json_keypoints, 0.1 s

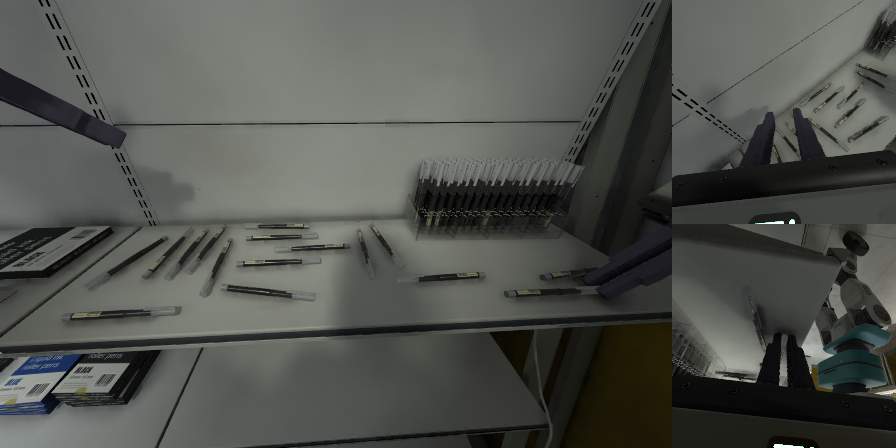R 481 -311 1117, -18 62 -77, -96 -27 0, 9. L 405 405 1314, 71 -23 -67, -31 -95 0, 30. Base. Head 13 31. Camera 157 21 1367, 84 20 -51, 23 -97 0
{"right": {"points": [502.1, -385.5, 1208.7, 495.2, -307.2, 1116.9, 466.8, -315.3, 1116.9]}, "left": {"points": [320.3, 433.0, 1394.1, 397.3, 381.7, 1313.7, 412.6, 429.0, 1313.5]}, "base": [0.0, 0.0, 0.000], "head": [0.230, 0.540]}

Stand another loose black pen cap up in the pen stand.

{"right": {"points": [502.3, -385.5, 1214.8, 491.7, -308.2, 1123.0, 472.1, -313.8, 1122.8]}, "left": {"points": [320.7, 433.0, 1394.1, 397.6, 381.6, 1313.7, 413.0, 428.9, 1313.5]}, "base": [-0.1, 0.0, 0.000]}
